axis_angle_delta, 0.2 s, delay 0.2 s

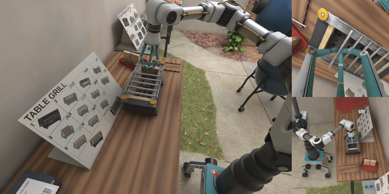R 656 -225 1006, 8 1 -100, -14 99 0, 5, tips 0 -14 199, 5 4 199, -5 4 199. Base. Camera 447 443 1462, 22 -68 -70, -94 -34 3

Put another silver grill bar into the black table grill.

position: -0.4 -0.1 -1.5; rotation: -0.06 0.99 0.09 1.9; gripper: 0.0; thumb: 0.0 0.6 -0.2; index: -0.5 -0.5 -0.2; middle: 0.5 -0.4 -0.2
base: 0.0 0.0 0.0
